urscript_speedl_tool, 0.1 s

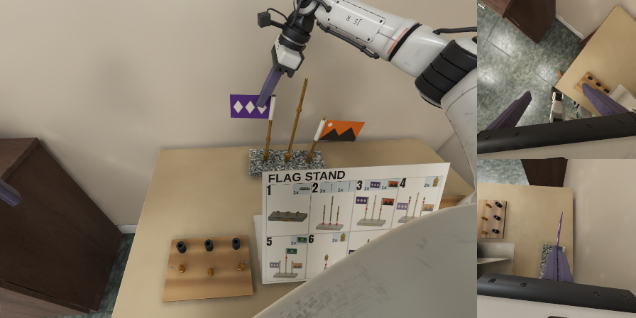R 67 326 549, -34 94 2, 5 -1 100, 1. L -351 232 106, 0 100 1, 66 -1 75, 128. Base. Head -28 46. Camera 603, 0 72 69, 100 0 0

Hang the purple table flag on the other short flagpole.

speedl(in_tool([-0.030, 0.000, 0.083, 0.00, 0.00, 0.00]), a=5) # right
rq_move(255) # right
speedl(in_tool([0.000, 0.000, 0.000, 0.00, 0.00, 0.00]), a=5) # left
rq_move(0) # left
set_base([0.000, 0.000, 0.00])
set_head([0.00, 0.00])
